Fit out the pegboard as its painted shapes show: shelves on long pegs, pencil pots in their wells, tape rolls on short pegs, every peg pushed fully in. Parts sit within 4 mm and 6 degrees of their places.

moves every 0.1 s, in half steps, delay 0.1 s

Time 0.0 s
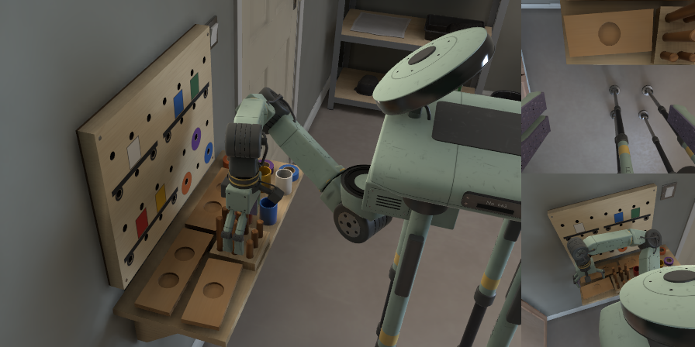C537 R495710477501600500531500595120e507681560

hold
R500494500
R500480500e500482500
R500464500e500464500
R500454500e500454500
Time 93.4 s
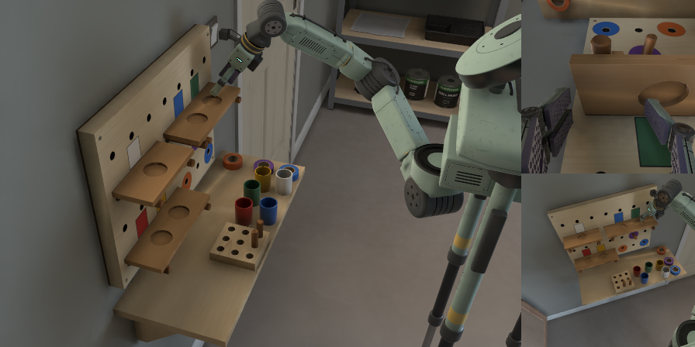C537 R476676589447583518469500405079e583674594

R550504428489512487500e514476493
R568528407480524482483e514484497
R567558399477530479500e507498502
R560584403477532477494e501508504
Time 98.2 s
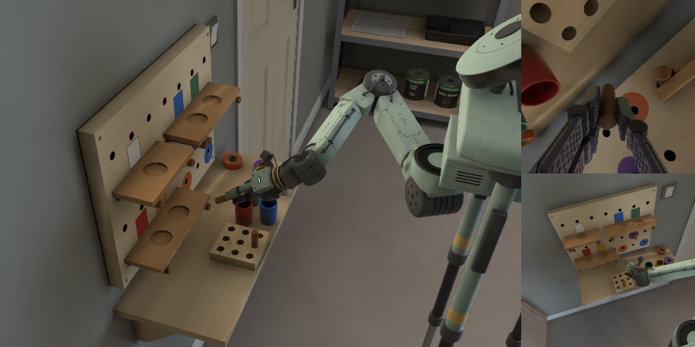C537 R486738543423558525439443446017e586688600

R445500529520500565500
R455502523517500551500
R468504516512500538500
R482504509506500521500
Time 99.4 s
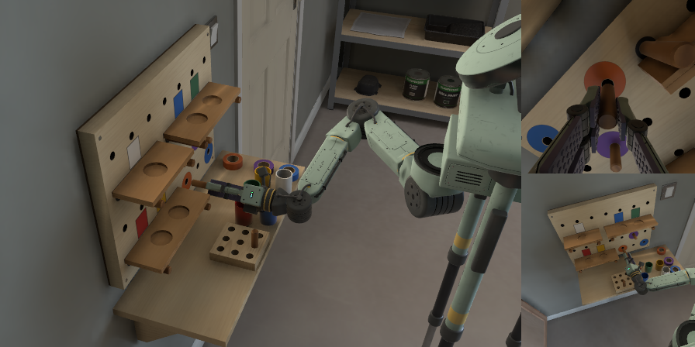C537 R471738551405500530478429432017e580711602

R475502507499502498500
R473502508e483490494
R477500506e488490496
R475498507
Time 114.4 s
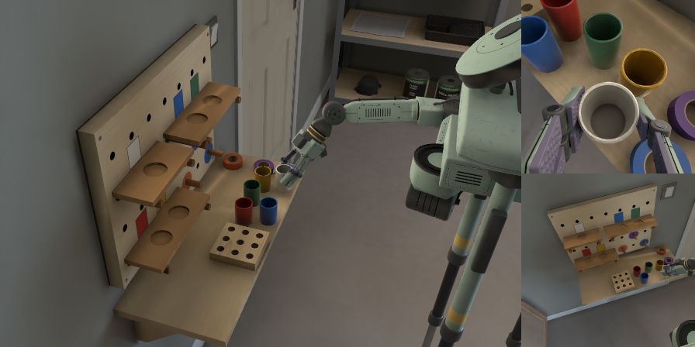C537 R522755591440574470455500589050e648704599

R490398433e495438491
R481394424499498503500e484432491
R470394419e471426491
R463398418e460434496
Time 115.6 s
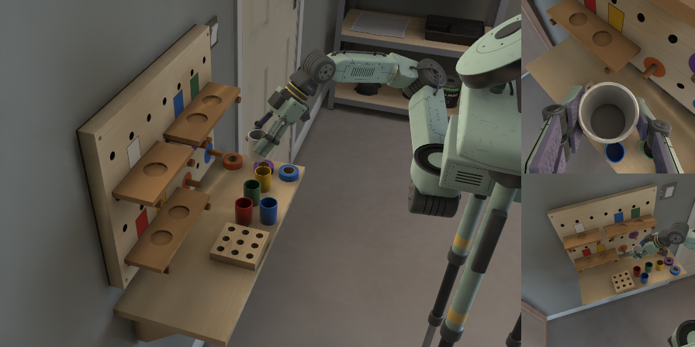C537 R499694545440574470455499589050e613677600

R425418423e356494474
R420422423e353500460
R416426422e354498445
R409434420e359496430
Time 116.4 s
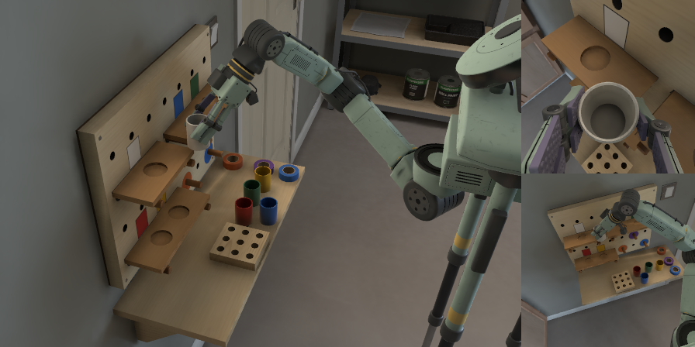C537 R464665512440574469454500589050e555675578

R408506436e438494418
R434510454
R461508476
R482504492
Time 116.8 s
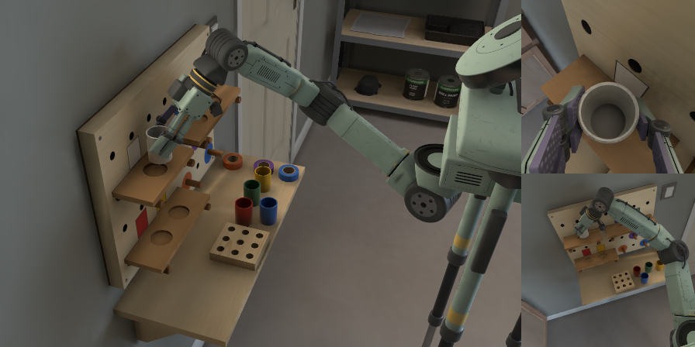C537 R446665498439573469454500589050e541675560

hold
hold
hold
hold
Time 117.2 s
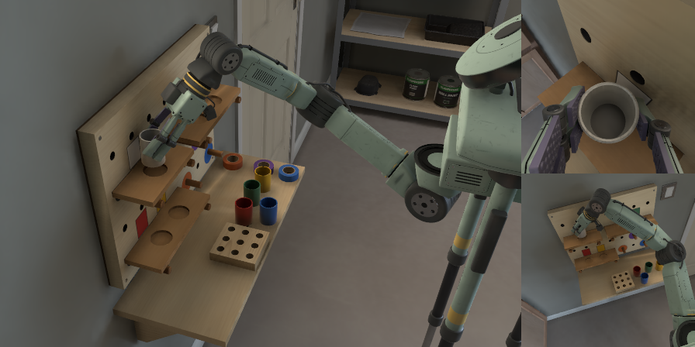C537 R444666497439573469454499589050e540675559

hold
hold
hold
R502498499
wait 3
R499514496507500489500
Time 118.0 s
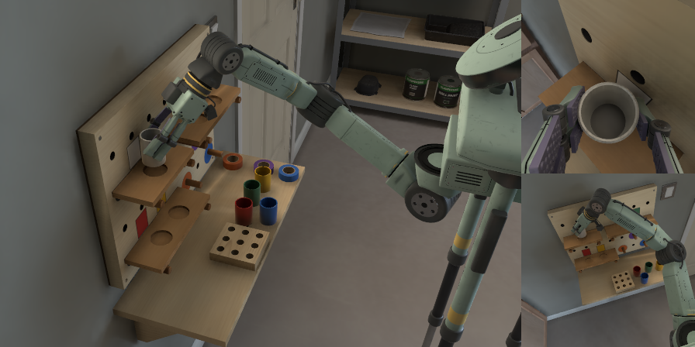C537 R444666497439573469454499589050e540675559

R497526491510500479500e477494455
R496528489510500479500e474500452
R495526493507502485500e481506465
R496516500504502494500
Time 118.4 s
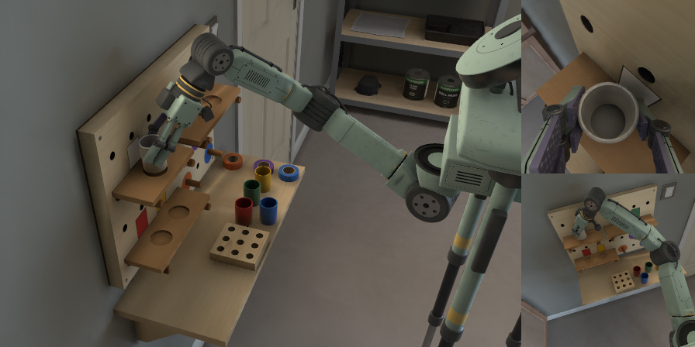C537 R444670495447580473454500589050e537674552

R498506501499500503500
R501504502494500513500
R506506504490500521500
R508506504492498518500
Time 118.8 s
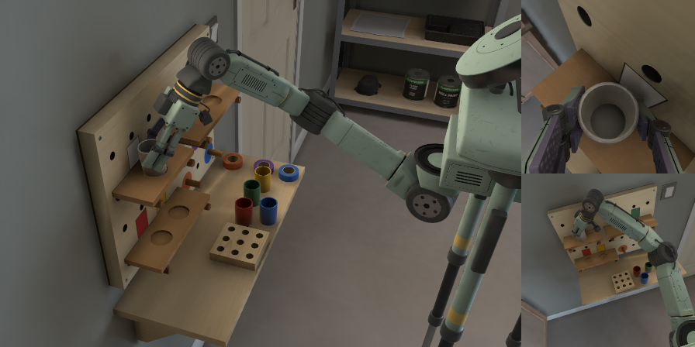C537 R443672495446580473455499589050e536677553

R507502502493498511500
R502502499
R500500500
hold
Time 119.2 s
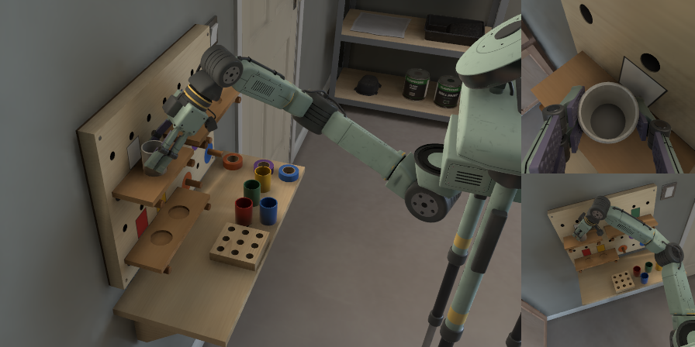C537 R444673496439573470454499589050e538681561

hold
R500500500500500500514
hold
hold
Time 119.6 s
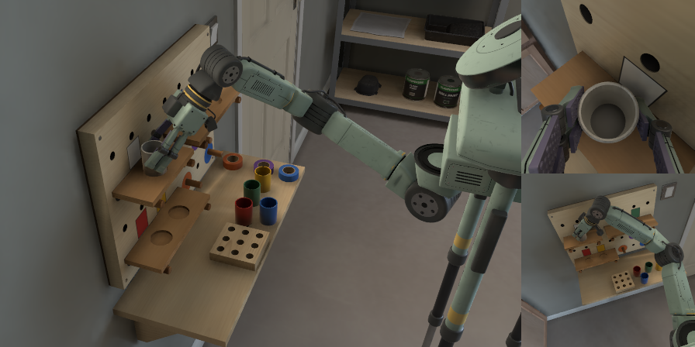C537 R444673496439573470454499589054e538681561

hold
hold
hold
R505492502
R515478507
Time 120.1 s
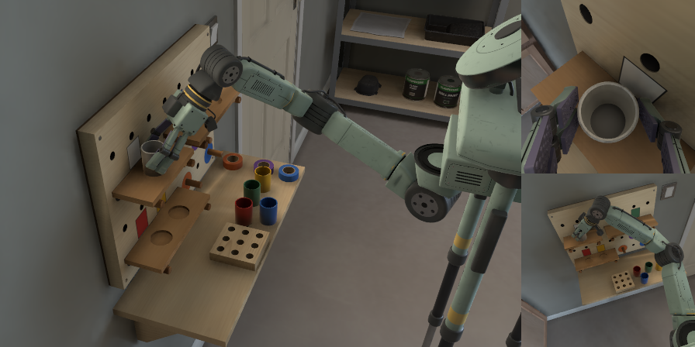C537 R444673496439573470454499589064e538681561

R526460514
R536448517
R544462522
R555494527e529502545
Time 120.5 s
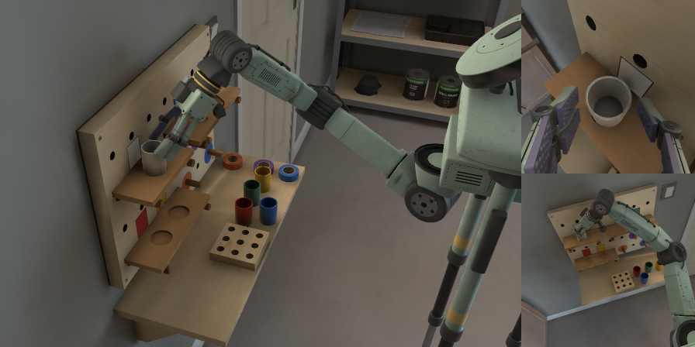C537 R450664499439573469454499589064e540678562

R568530535e541526570
R587554547
R599568555
R599576562
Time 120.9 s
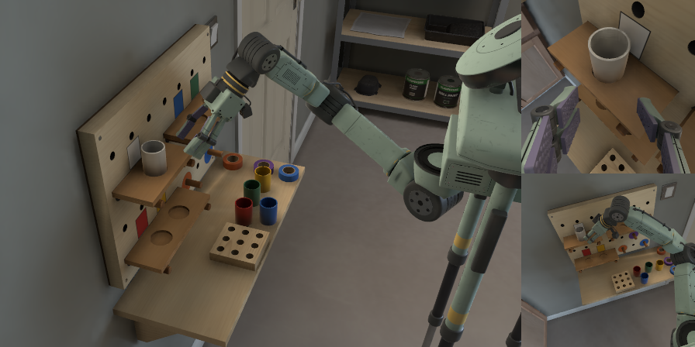C537 R466671507439573470454499589064e548682575

R592580564e572572580
R587586568500500496500e578578574
R577590570e578582561
R569594573e581596553
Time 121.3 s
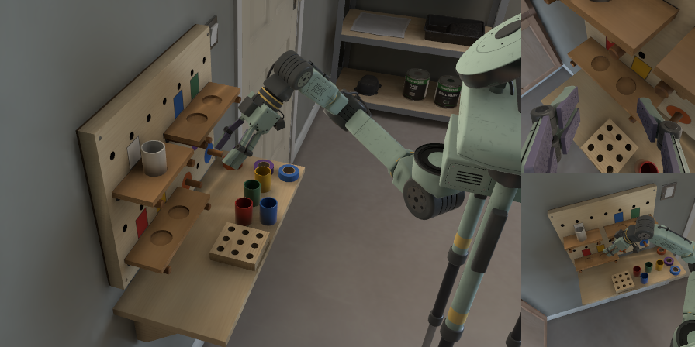C537 R485687520439573470455499589064e563698593

R564600575
R559602574
R557606573e597608522
R554608572e602606510
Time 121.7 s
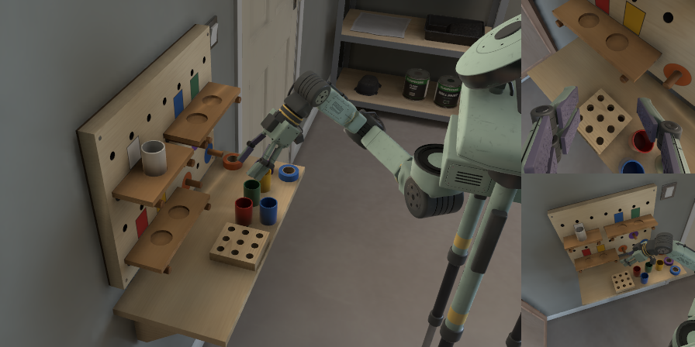C537 R498708536439573470454499589064e581720602

R553608570500500496500e601606497
R553608568e600606482
R549606565e597604469
R550606561e595602457
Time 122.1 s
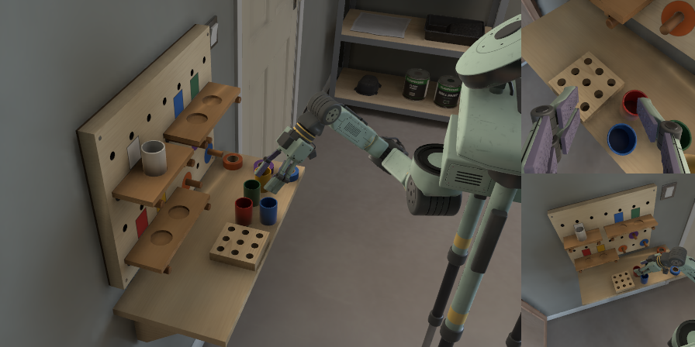C537 R509731550440574469454500589064e603743601

R542592551e579584454
R528566536e553556464
R516540522e528530479
R505518509e510510492
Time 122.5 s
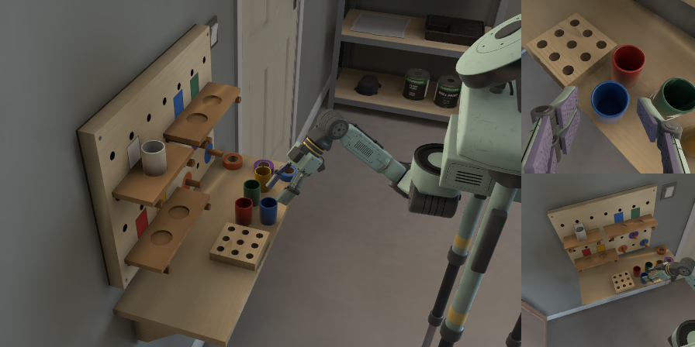C537 R517748560440574469454500589064e619762592

R501504502e503498501
hold
hold
R490516495
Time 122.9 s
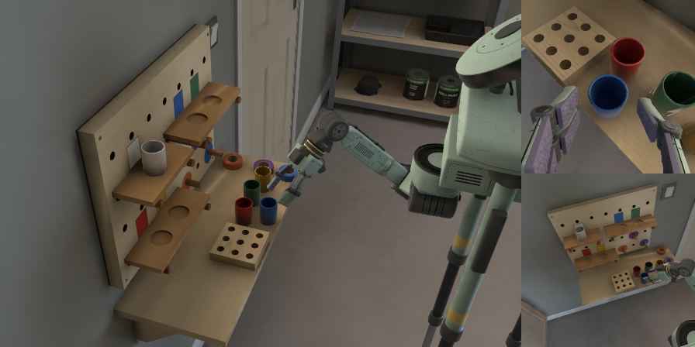C537 R517749560440574470454500589064e621763591

R479534490
R469550486
R469550484
R476540487
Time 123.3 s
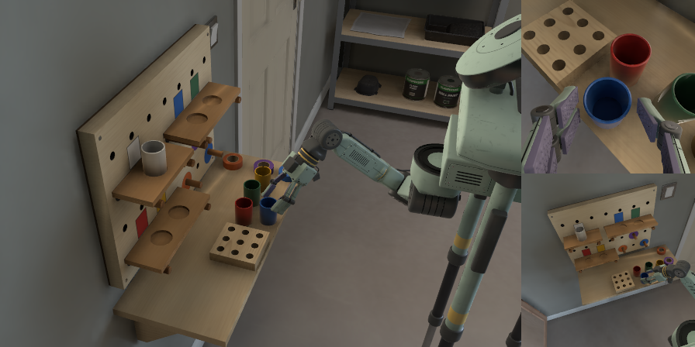C537 R513755559440574469454500589064e619766589

R484526491500500500481
hold
hold
R500500500
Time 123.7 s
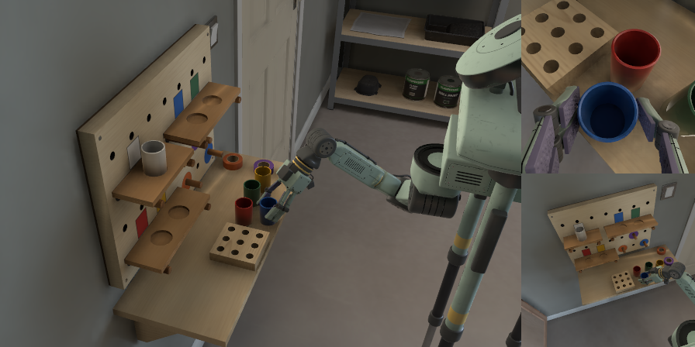C537 R509761557441574469454500589061e618770586

hold
hold
R500498500
R500486500500500500493
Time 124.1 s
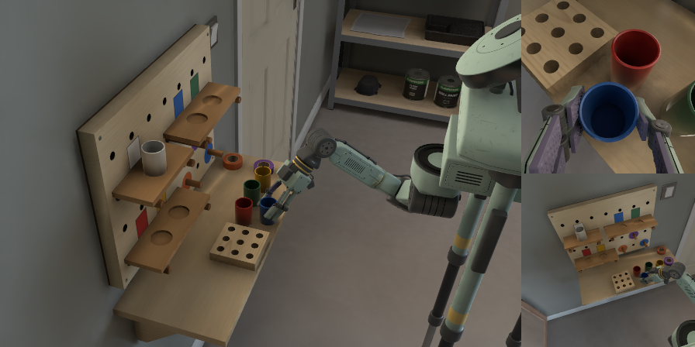C537 R510761557441574469454500589051e618770586

R500466500500500500504
R497438499
R494412496e466434547
R486388492e452410556
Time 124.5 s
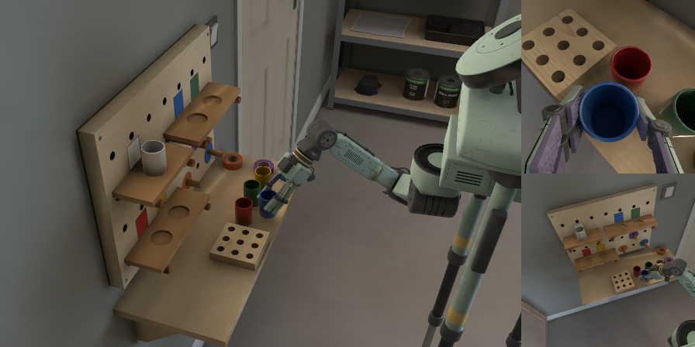C537 R509752557441575470454500589050e615765590

R481372490e441396554
R476364487e434390546
R471362485e432386536
R467364486499500503500e432386523
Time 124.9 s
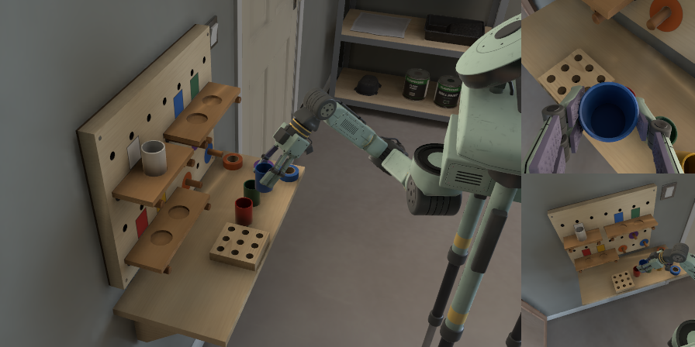C537 R505725554441575470454500589050e603744601

R465364487e436388513
R461364487e439386503
R457366486
R451368488
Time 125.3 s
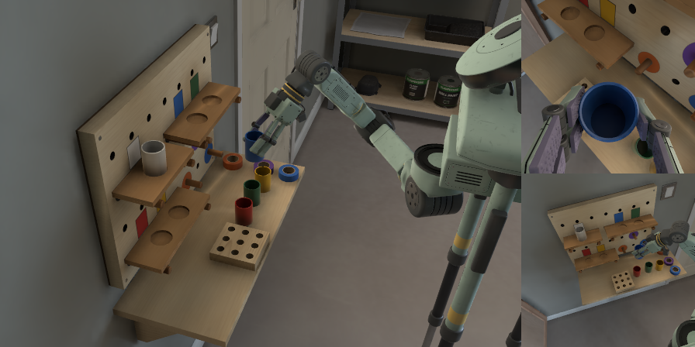C537 R498697551441574469454500589050e589719604

R443372489500500504500e438394471
R429386492e439400463
R414400498
R395436504501502504500
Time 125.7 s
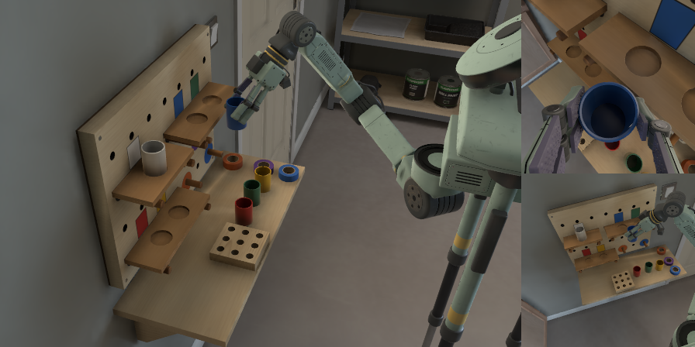C537 R485671549440574469454500589050e575697598

R386474510
R404500512e453484466
R434508511e471494479
R467508510e488500491
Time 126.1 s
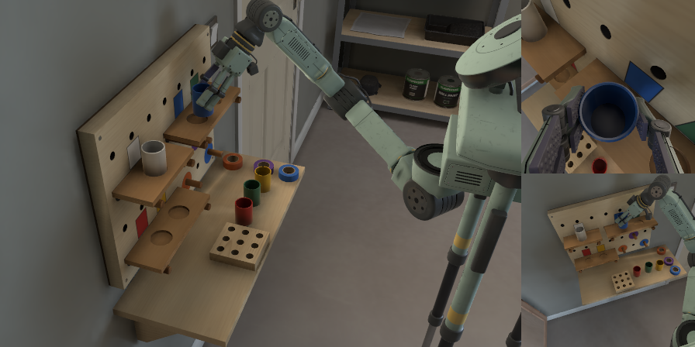C537 R465665550440573469454499589050e562686588

R487506505e499502498
hold
hold
hold
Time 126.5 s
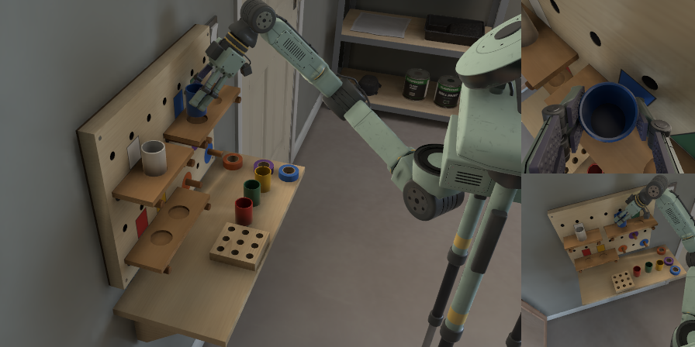C537 R462666551439573470455499589050e561686587

R498512501503500490500
R496524500508500482500
R494526496510500481500
R494522496508500486500
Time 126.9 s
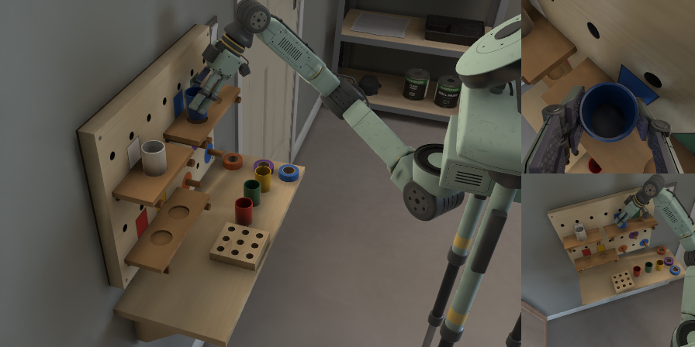C537 R462668551443577471454499589050e559684585

R496514500
R497508499499500503500
R503506501494500513500
R506506504490500519500
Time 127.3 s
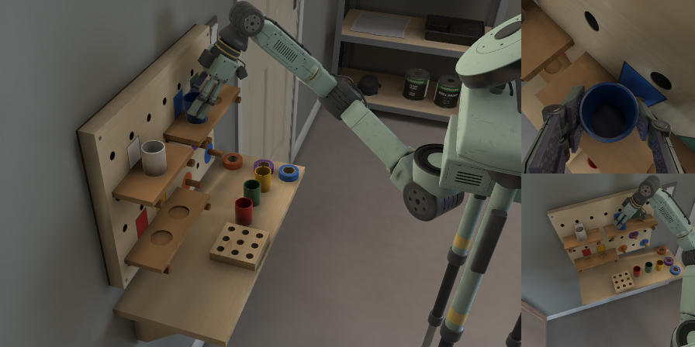C537 R461672550446580474454499589050e557684584

R507506506491500516500
R505504502493500511500
hold
R500504500
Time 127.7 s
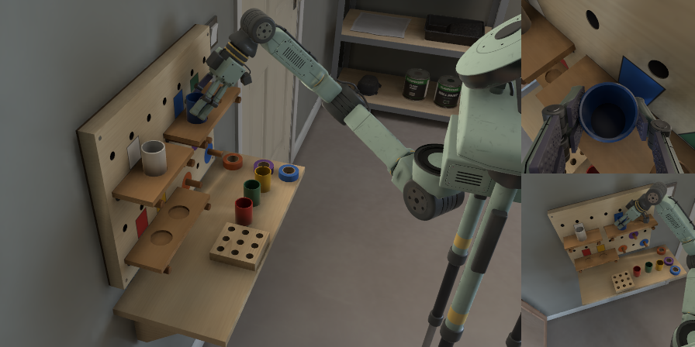C537 R462672551438572469455499589050e561691589

hold
hold
R500500500500500500500
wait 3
R500500500500500500514
hold
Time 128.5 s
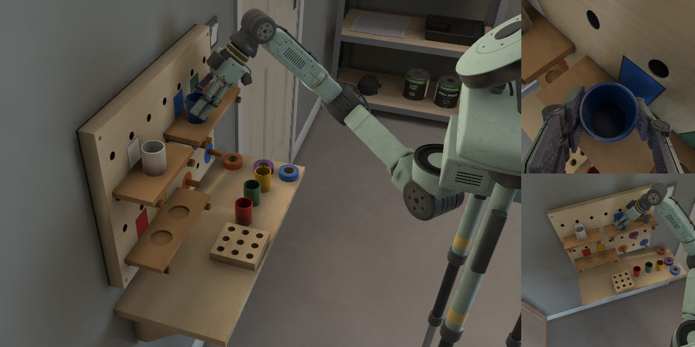C537 R462672551438572469455499589050e561692590

hold
hold
hold
hold
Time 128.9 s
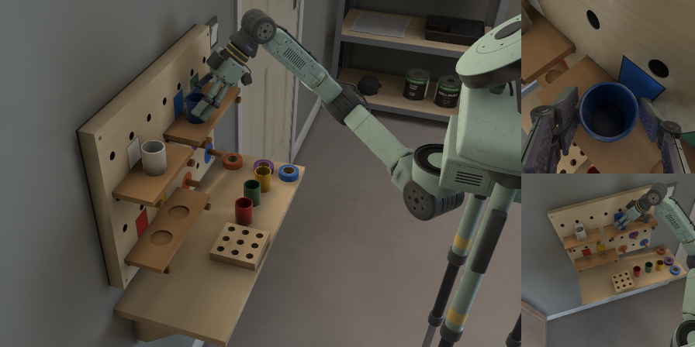C537 R462672551438572469455499589065e561692590

R503496501
R513482506
R524466513
R534452517
R542458521
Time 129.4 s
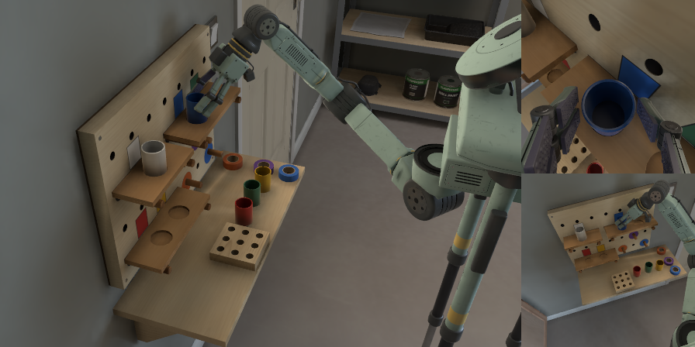C537 R465669552438572469455499589065e562690590

R555488522498500501500
R570520530499500503500e558536543
R590552542497500503500
R601570548497498503500
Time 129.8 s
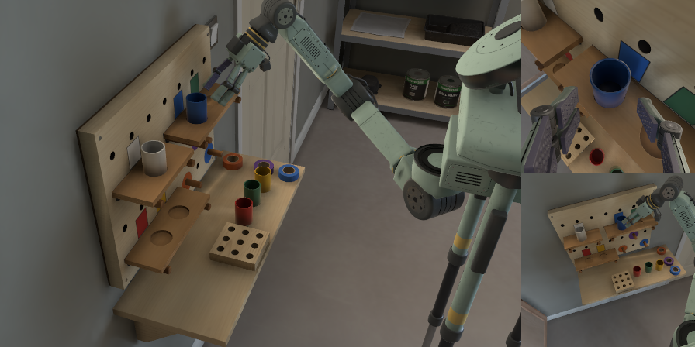C537 R476666557437571469455499589065e570691594

R599584555497498503500
R589594557497500503500
R580604560497500503500e594616523
R567610561497498503500
